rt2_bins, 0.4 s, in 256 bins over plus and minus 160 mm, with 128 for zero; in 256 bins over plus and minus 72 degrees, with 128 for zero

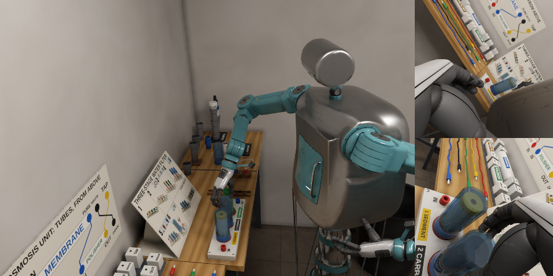R 406 -168 150, -1 -1 -100, 81 59 -2, 65, tips 15 7 125, 24 86 126, 7 86 125. L 63 202 218, 24 -97 3, -91 -22 34, 96, tips 15 12 123, 21 -106 124, 4 -106 125. Base. Camera 588 1044 1017, -10 -90 -42, -98 15 -9

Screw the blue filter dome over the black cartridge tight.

0 128 128 129 129 128 181 83 128 128 128 128 128 128 128 128 128 128 128 128 128 128 128 0 128 128 128 128 128 128 128 128 128 128 128 128
